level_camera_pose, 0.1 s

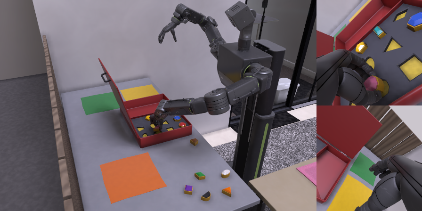R 54 514 1681, 0 100 0, -96 0 -27, 81, tips 13 -10 103, 18 89 104, 3 89 105, -11 90 102, -24 88 86. L -13 869 1243, 0 100 0, 42 0 -91, 23, tips 12 -19 104, 20 -55 106, 5 -55 106, -9 -36 47, -18 -35 42. Base. Camera 951, -1 51 86, 100 2 0
R513628670500600500404500473081t500500500i500500500m500500500r500500500l500500500 L497717561500600500542500409023t500500500i500500500m500500500r500500500l500500500 B500500500

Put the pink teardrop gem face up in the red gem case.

L497719561500600500542500409009t502483496i499510497m500508497r500501500
